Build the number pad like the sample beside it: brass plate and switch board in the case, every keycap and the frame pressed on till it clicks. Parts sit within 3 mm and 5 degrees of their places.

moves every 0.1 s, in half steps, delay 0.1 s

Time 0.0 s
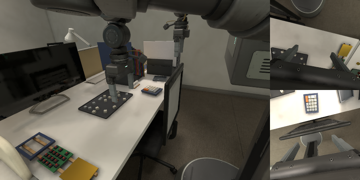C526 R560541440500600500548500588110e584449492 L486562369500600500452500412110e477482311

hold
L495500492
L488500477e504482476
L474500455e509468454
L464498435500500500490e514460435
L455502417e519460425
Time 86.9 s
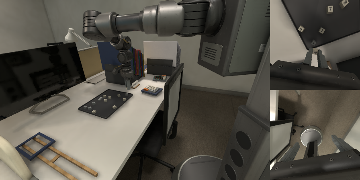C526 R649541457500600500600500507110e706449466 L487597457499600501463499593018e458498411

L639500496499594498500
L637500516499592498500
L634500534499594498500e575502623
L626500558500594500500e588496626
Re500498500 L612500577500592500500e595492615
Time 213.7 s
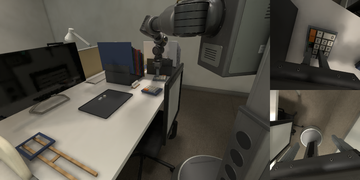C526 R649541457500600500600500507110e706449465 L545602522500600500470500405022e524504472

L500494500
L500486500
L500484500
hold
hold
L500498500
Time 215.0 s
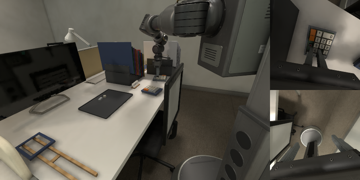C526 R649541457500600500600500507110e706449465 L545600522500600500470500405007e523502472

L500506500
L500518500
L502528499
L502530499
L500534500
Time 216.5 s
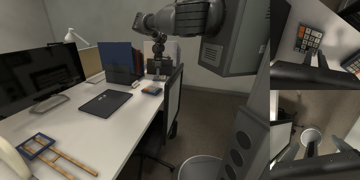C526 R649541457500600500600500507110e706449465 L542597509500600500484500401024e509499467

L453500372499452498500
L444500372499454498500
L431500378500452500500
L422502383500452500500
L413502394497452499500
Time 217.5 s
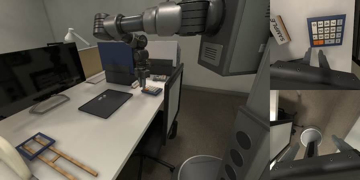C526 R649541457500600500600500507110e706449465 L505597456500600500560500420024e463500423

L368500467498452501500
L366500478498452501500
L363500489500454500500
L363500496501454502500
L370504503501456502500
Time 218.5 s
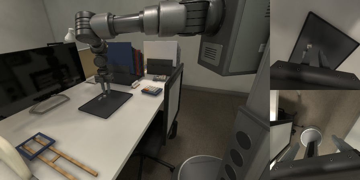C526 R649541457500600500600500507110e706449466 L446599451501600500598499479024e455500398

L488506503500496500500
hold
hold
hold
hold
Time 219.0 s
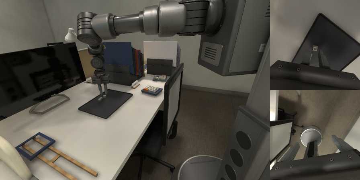C526 R649541457500600500600500507110e706449466 L442601452500600500599500483024e455501400

hold
hold
L502500499
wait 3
L501508502
L501518502500498500500
L503526501
L502528499
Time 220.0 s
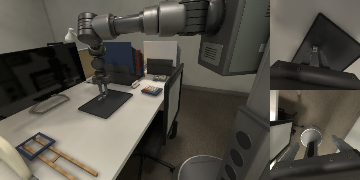C526 R649541457500600500600500507110e706449466 L443603452500600500599500484024e455501401

L500522500
L500514500
L500504500
hold
hold
L500500500500500500491
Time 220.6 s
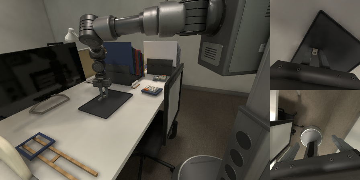C526 R649541457500600500600500507110e706449466 L443607452500600500599500484024e456503402

hold
hold
hold
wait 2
L500482500
L502464499
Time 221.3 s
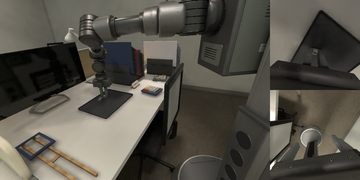C526 R649541457500600500600500507110e706449466 L443607452500600500599500484018e456503403

L516452499
L535454499
L559466501
L578482501498500501500
L594494507
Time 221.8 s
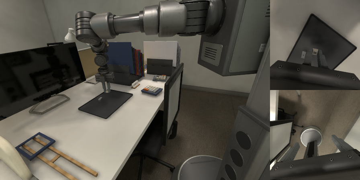C526 R649541457500600500600500507110e706449466 L451598452500600501599500484018e455500398

L601500510500496500500
L603500514500470500500
L602500516500438500500e509496544
L602500524499410498500
L602500528501392497500
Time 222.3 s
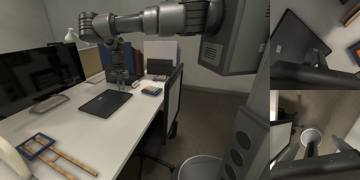C526 R649541457500600500600500507110e706449466 L475597455499600500599501510018e456500403

L598500533502384499500
L597500538500382500500
L596500544500382500500e539508589
L593500550499382498500e545506590
L589500555501384497500e549508585
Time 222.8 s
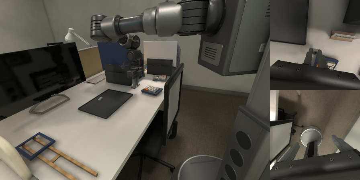C526 R649541457500600500600500507110e706449466 L499597464499600500549500587018e462502421

L587500559502382499500e553512585
L581500562500384500500e559514583
L578498569500384500500e560512578
L574498574500382500500e568502578
L569500577500384500500e569496572
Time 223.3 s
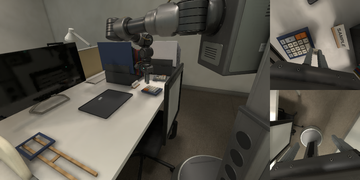C526 R649541457500600500600500507110e706449466 L519597479500600500454500589018e476504441

L564498583502386499500e574502569
L560498585502396499500e574510562
L557498587502432499500e575508557
L551504586500472500500e583504557
L547500586e585492553
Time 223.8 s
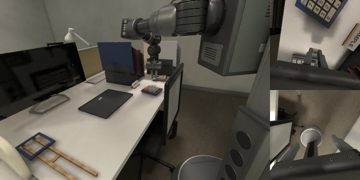C526 R649541457500600500600500507110e706449466 L535597499500600500405500531018e494505458

L541502581e585486546
L532506567
L523508552
L514510534
L507506522
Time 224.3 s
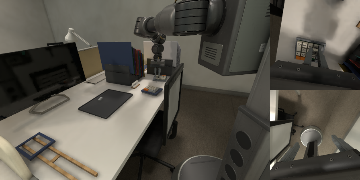C526 R649541457500600500600500507110e706449466 L543599516500600500405500531018e513504468

L502504511
hold
hold
hold
hold
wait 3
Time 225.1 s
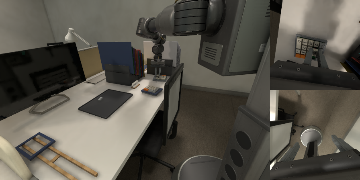C526 R649541457500600500600500507110e706449466 L544599518500600500405500531018e517505469

hold
L501502497
L501506497
L501508497
L499506498
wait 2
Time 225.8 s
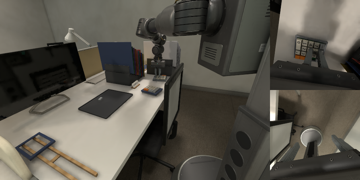C526 R649541457500600500600500507110e706449466 L544601518500600500405500531018e517506469

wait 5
L500500500500500500505
hold
hold
hold
L500498500
L500494500
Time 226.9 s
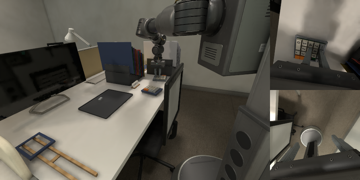C526 R649541457500600500600500507110e706449466 L544601518500600500405500531023e516506469

L500492500
hold
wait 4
L500500500500500500485
hold
hold
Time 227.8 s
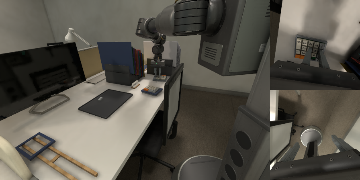C526 R649541457500600500600500507110e706449466 L544600518500600500405500531023e516506469

hold
hold
hold
L500506500
L500518500
L500526500
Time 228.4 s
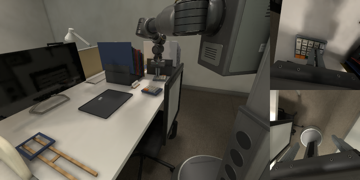C526 R649541457500600500600500507110e706449466 L544600518500600500405500531005e516506469

L500530500
L500534500500500500500
hold
hold
L500508500
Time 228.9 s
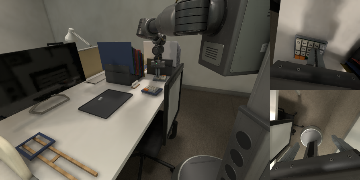C526 R649541457500600500600500507110e706449466 L544601518500600501405499530005e517507469

L498488497497498499500
L492478479499492498500
L481474455500484500538
L466482422500474500500e416488463
L452492400500464500500e399496448
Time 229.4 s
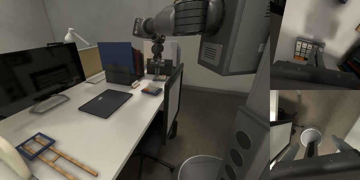C526 R649541458500600500600500507110e706449466 L542598512500600500403500524006e511505467

L438500386500456500500e387500432
L429500379500452500500e386506420
L420502376499450498500e390504411
L413498380499450498500
L406500387500450500500
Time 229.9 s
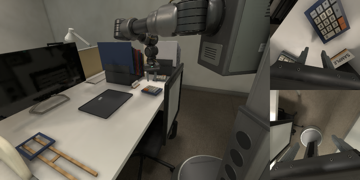C526 R649541458500600500600500507110e706449466 L525597484500600501401500486043e485505451

L399500396500452500500
L390502404497450499500
L384500410497450499500
L381500419500452500500
L376500426500452500500
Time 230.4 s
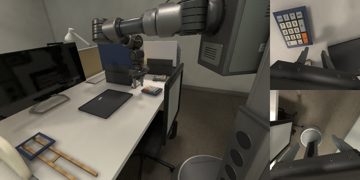C526 R649541457500600500600500507110e706449466 L499597460500600500416500446043e463505422

L369500438500452500500
L365500446500450500500
L360500453498450501500
L361500462498452501500
L367502472500454500500
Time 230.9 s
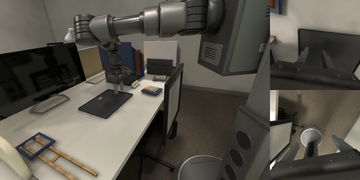C526 R649541457500600500600500507110e706449466 L466597446500600500445500417043e454502395

L377508480501458502500
L397514486501464502500
L419516494501472502500
L447514498500482500500
L469510500500490500500
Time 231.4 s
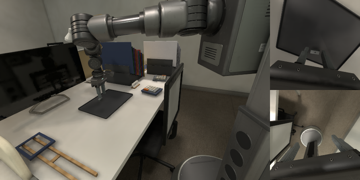C526 R649541457500600500600500507110e706449466 L440600442500600500473500404043e454502389

L488506500
hold
L500500500
hold
hold
L500508500
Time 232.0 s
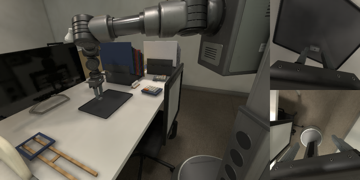C526 R649541457500600500600500507110e706449466 L437601442500600500475500403043e454503391

L501518502
L500526500
L501528502
L500522500
L501514502
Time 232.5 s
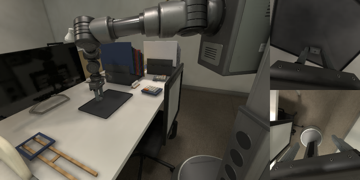C526 R649541457500600500600500507110e706449466 L437606443500600500475500403043e454504393

hold
hold
hold
L500500500500500500491
hold
hold
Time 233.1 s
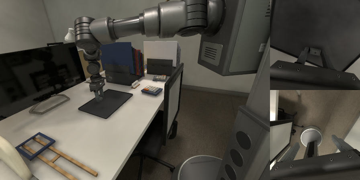C526 R649541457500600500600500507110e706449466 L437607443500600500475500403042e454505393

hold
hold
L500498500500500500497
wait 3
L502482499
L504464500501502502500
L522452501501508502500
L545454505500514500500
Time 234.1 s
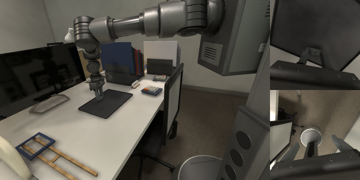C526 R649541458500600500600500507110e706449466 L438604443500600500475500403037e454504392

L577468511497524499500
L603484518498532501500
L623496527500540500500
L633498532500544500500
L635500538499544498500
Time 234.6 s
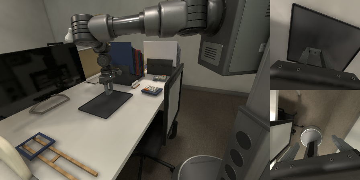C526 R649541457500600500600500507110e706449466 L457597446499600500455500411037e454502391

L634500544499544498500e516508582
L633500554499544498500
L627498560500544500500
L624500566500544500500
L621502573499546498500
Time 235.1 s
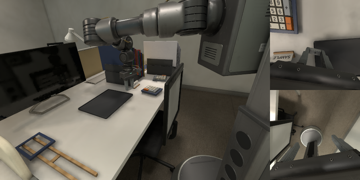C526 R649541457500600500600500507110e706449466 L489597457499600500425500434037e458505411

L614500580499544498500e567500626
L609500588499544498500e574488621
L602498595502544499500
L598498599500544500500
L592498605500544500500
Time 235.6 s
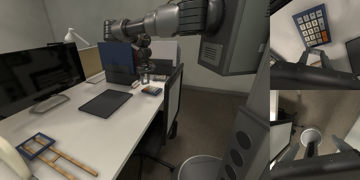C526 R649541457500600500600500507110e706449465 L517597477500600500406500467037e475506440

L588500610500544500500
L581500614503544501500
L575500616502544499500e617482578
L566502612500542500500e625472568
L556502609503538501500
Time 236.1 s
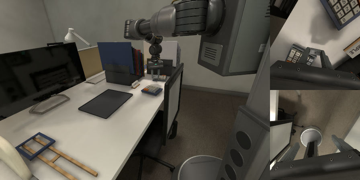C526 R649541458500600500600500507110e706449466 L538598504500600499400500504037e501506462

L543506591503532501500
L530508571503524501500
L515508547500516500500
L509506530500510500500
L503504512
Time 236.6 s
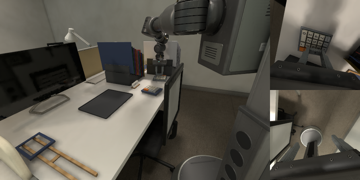C526 R649541457500600500600500507110e706449466 L549599524500600500404500528037e527505472

L502502503503502501500
hold
hold
hold
hold
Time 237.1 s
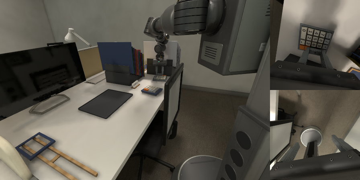C526 R649541457500600500600500507110e706449466 L549599526500600501405500531037e529506473

hold
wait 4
L497502499
hold
hold
hold
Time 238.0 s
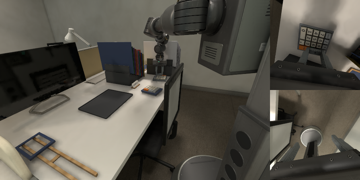C526 R649541457500600500600500507110e706449466 L549600526500600501405500531037e529506473

L499502498
L499506498
L499508498
L500506500
hold
hold
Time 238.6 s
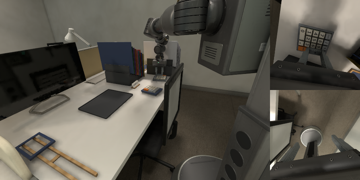C526 R649541457500600500600500507110e706449466 L548601526500600501405500531037e529507473

L500500500
hold
hold
hold
hold
L501500502
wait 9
L503500501
hold
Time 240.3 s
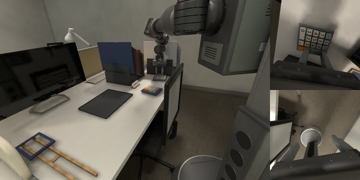C526 R649541457500600500600500507110e706449466 L549601526500600501405500531037e530507473

L500500500
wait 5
L500500500500500500505
hold
hold
hold
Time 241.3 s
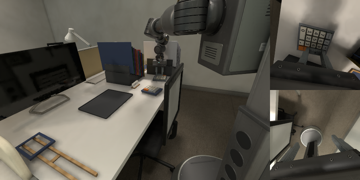C526 R649541457500600500600500507110e706449466 L549601526500600501405500531042e530507473

hold
hold
L500498500
L500494500
L500492500
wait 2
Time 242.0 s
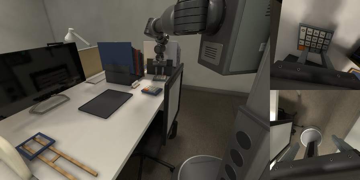C526 R649541457500600500600500507110e706449466 L549600526500600501405500531042e530506473

hold
L499500498500500500466
hold
hold
hold
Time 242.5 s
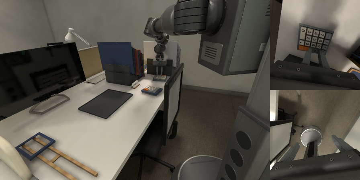C526 R649541457500600500600500507110e706449466 L549600526500600501405500531016e529506473

hold
hold
L500502500
L500512500
L500524500
L500528500
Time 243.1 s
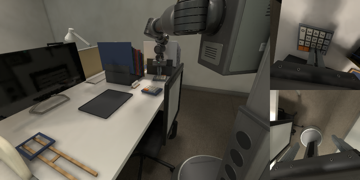C526 R649541457500600500600500507110e706449466 L549601526500600501405500531005e529507473

L500532500
L500534500
L500532500497500499500
hold
hold
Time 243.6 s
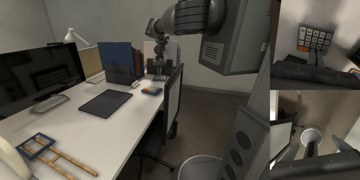C526 R649541457500600500600500507110e706449466 L549601526500600501405500530005e531508473

hold
L500508500
L498486497
L488476481500504500500
L476468461500510500521
L457476430500518500500e400466475
